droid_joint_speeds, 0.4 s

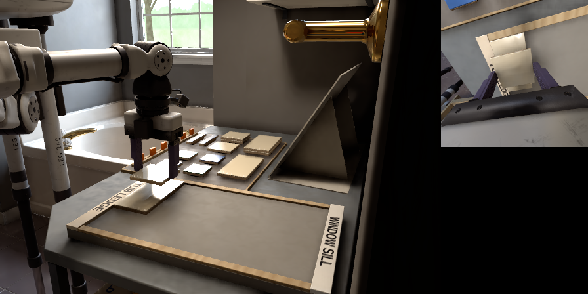R joints 46 105 -77 129 -69 91 -17, 563 130 77, -2 0 -100, 98 22 -2, 75. Torso joints 534. Base. Camera 1070 -339 339, -56 77 -30, 81 58 0

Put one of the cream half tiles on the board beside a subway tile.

[0.59, -0.15, 0.04, 0.01, -0.08, 0.16, -0.58, 0.40, 0.000, 0.000, 0.000, 0.000]
